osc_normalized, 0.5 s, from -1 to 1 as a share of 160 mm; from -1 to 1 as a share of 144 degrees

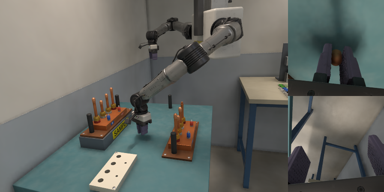R 308 -399 323, 0 0 -100, 0 -100 0, 94. L 546 282 40, 0 0 -100, 50 -86 0, 17. Base. Camera 675 1197 519, -16 -94 -30, -98 19 -8

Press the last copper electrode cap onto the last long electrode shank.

[0.000, 0.000, 0.000, 0.000, 0.000, 0.000, -1.00, -0.420, -0.031, 0.657, 0.000, 0.000, 0.000, 0.99, 0.000, 0.000, 0.000]
